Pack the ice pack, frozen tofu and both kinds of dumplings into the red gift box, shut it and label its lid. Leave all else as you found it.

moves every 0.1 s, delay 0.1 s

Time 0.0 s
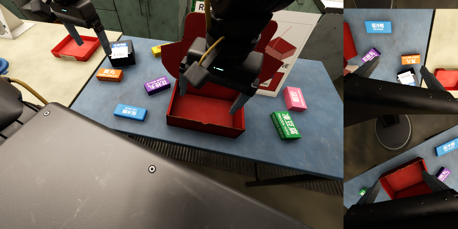C559 R521562300500600500410500544110e580480278 L437565357500600500410500544110e393477313 E525560

hold
R500498500 L500498500
R500494500e500494500 L500494500e500494500
R500489500e500488500 L500488500e500488500
R500483499e500482501 L500482500e500482501
R500478499e500479500 L500478499e500478500
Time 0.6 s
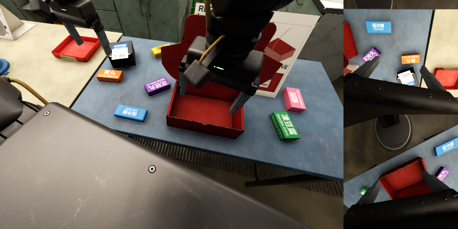C559 R521562300500600500410500544110e579478278 L437565357500600500410500544110e393476313 E525560

R500472500e500475498 L501473499e501475498
R500472500e500475497 L500472499e501475497
R500474500e500476498 L500474500e501476498
R501477499e500478499 L500477500e500478500
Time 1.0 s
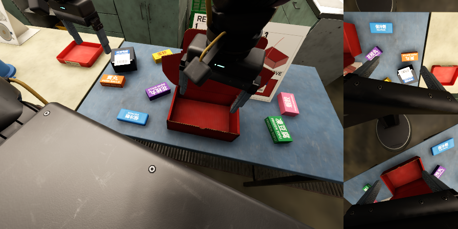C559 R521560300500600500410500544110e579478277 L437563357500600500410500544110e393475312 E525560

R500479500e500478500 L500479501e500479501
R500479500e500478500 L500479500e500479501
R500479500e500479501 L500479500e500478501
R500478500e500478501 L500477499e500477500
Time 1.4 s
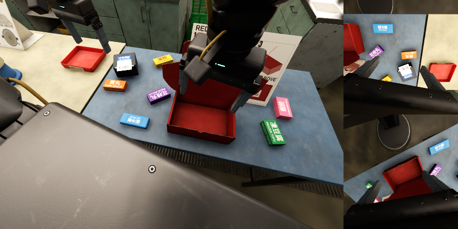C559 R521560300500600500410500544110e579479277 L437563357500600500410500544110e393476312 E525560

R500478500e500478500 L500477499e500477500
R500477500e500477499 L501477500e500477500
R500478500e500478500 L500479500e500479501
R500477500e500478500 L500478500e500478500
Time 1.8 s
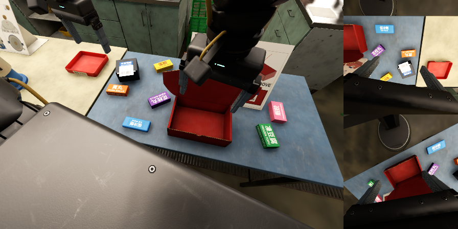C559 R521560300500600500410500544110e579478277 L437563357500600500410500544110e394475313 E525560

R500478500e500478500 L500478500e500478500
R500478499e500478500 L500477500e500478500
R501479499e501478501 L500478500e500478501
R501478500e501478500 L500478499e500478500
